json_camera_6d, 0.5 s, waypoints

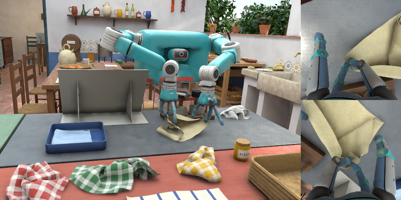R 78 68 1172, -5 96 27, -93 6 -37, 0, tips 0 -5 121, 75 0 122, 0 8 122, -75 0 122. L 254 92 1174, -1 98 20, -71 13 -69, 0, tips 0 0 123, 82 0 119, 0 -8 125, -76 0 122. Base. Camera 452, 4 -96 -26
{"right": {"position": [0.078, 0.068, 1.172], "rotation": [0.374, 0.269, -0.888, -0.926, 0.058, -0.372], "gripper": 0.000, "thumb": [0.000, -0.005, 0.121], "index": [0.075, 0.000, 0.122], "middle": [0.000, 0.008, 0.122], "ring": [-0.075, 0.000, 0.122]}, "left": {"position": [0.254, 0.092, 1.174], "rotation": [0.702, 0.150, -0.697, -0.712, 0.129, -0.690], "gripper": 0.000, "thumb": [0.000, 0.000, 0.123], "index": [0.082, 0.000, 0.119], "middle": [0.000, -0.008, 0.125], "ring": [-0.076, 0.000, 0.122]}, "base": [0.000, 0.000, 0.000]}

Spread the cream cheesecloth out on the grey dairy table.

{"right": {"position": [0.078, 0.069, 1.173], "rotation": [0.373, 0.270, -0.888, -0.926, 0.058, -0.372], "gripper": 0.000, "thumb": [0.000, 0.020, 0.101], "index": [0.075, 0.000, 0.122], "middle": [0.000, -0.028, 0.088], "ring": [-0.075, 0.000, 0.122]}, "left": {"position": [0.260, 0.086, 1.173], "rotation": [0.721, 0.146, -0.677, -0.693, 0.134, -0.709], "gripper": 0.000, "thumb": [0.000, -0.030, 0.096], "index": [0.085, 0.000, 0.117], "middle": [0.000, 0.034, 0.081], "ring": [-0.076, 0.000, 0.122]}, "base": [0.000, 0.000, 0.000]}
